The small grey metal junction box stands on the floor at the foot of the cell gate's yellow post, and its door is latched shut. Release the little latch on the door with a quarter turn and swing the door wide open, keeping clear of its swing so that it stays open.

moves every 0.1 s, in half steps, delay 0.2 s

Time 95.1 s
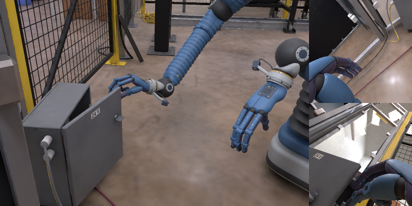C528 R460634512421539452466408479024t515522645i523561642m506561643r491532570e575563614 L568615420500600500576500565116t515527639i523389642m506389642r489389637e701606427

R529492472503492497500
R556494467503498497500
R567494458i501500500
R574496450501500497500 L500496500
R577496447503500497500e538530501
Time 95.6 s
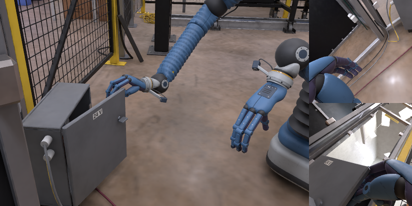C528 R464633503429545446465411472024t515522645i523561642m506561643r491532570e574561615 L568615420500600500576500565116t515527639i523389642m506389642r489389637e701606427

R577494445503500497500
R575496442503500497500
R569494438503498497500
R564494436501498497500
R557494434501500497500
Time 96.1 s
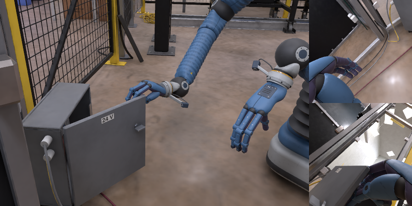C528 R484634489430549447462413470025t515521645i524561643m506561643r491532570e583568616 L568615420500600500576500565116t515527639i523389642m506389642r489389637e701606427

R553496431503500497500
R548494429503498497500
R543494429503498497500 L502496499
R539494424503500497500
R534496422503500497500
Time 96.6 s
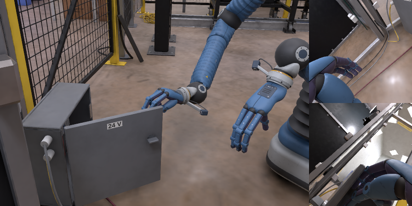C528 R500634470432552448459415468024t515521645i524561643m506561643r491532570e592580607 L568615420500600500576500565116t515527639i523389642m506389642r489389637e701606427

R528496425503498497500
R522494430
R515494433501500497500
R512496438503500497500
R509494444
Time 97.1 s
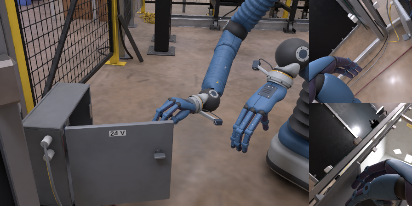C528 R507633452434555449457417466024t515521645i524561643m506561643r491532570e595588596 L568615420500600500576500565116t515527639i523389642m506389642r489389637e701606427

R507494451501498497500
R505496456
R503496462501500497500
R502496469e494506470
R500494476
